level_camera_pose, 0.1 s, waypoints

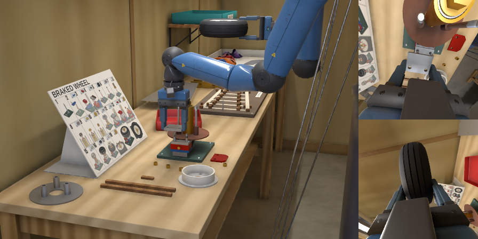R 264 154 1937, -99 0 16, 0 100 0, 68. L -19 431 1426, 0 100 -1, 96 0 -29, 60. Camera 556, 0 28 96, 100 1 0
R566538734401500516500600500068 L495608607500600499596500471060

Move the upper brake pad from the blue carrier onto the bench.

R566538734401498516498600500058 L487609597500600500596500471050
